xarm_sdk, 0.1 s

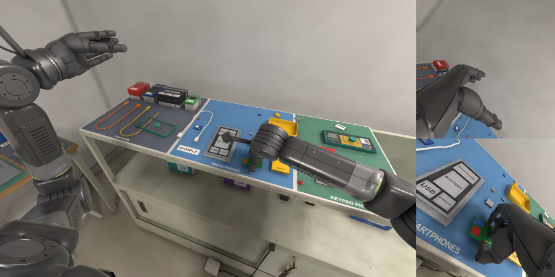R 511 42 5, 3 1 -100, 99 10 3, 27, tips 17 18 107, 16 77 108, 6 44 68, -10 40 60, -21 40 54. L 412 407 376, 80 -59 -1, -59 -80 -4, 96, tips 15 12 123, 21 -106 124, 4 -106 125, -13 -107 122, -28 -104 102. Base. Head 22 40. Camera 71 34 466, 70 28 -65, 37 -93 0
right.set_servo_cartesian([511.2, 42.5, 4.8, 178.5, -0.3, 95.8])
right.set_gripper_position(238)
right.move_thumb(16.5, 18.3, 106.6)
right.move_index(16.5, 76.7, 107.9)
right.move_middle(6.1, 43.7, 68.0)
right.move_ring(-9.7, 40.0, 60.4)
right.move_little(-20.8, 39.8, 54.5)
left.set_servo_cartesian([411.8, 406.6, 375.8, -96.8, -87.5, -119.7])
left.set_gripper_position(850)
left.move_thumb(15.0, 12.0, 123.1)
left.move_index(21.1, -105.6, 124.2)
left.move_middle(4.0, -106.2, 125.3)
left.move_ring(-12.6, -106.9, 121.5)
left.move_little(-28.2, -104.4, 102.2)
base.move(0.0, 0.0, 0.0)
head.move(22.0, 40.5)

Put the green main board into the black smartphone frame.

right.set_servo_cartesian([510.8, 41.9, 7.6, 178.5, -0.3, 95.8])
right.set_gripper_position(107)
right.move_thumb(16.4, 22.0, 105.5)
right.move_index(17.1, 71.6, 106.7)
right.move_middle(6.1, 43.7, 65.4)
right.move_ring(-9.8, 40.0, 58.9)
right.move_little(-20.8, 39.7, 53.1)
left.set_servo_cartesian([411.9, 406.7, 375.7, -96.5, -87.4, -120.0])
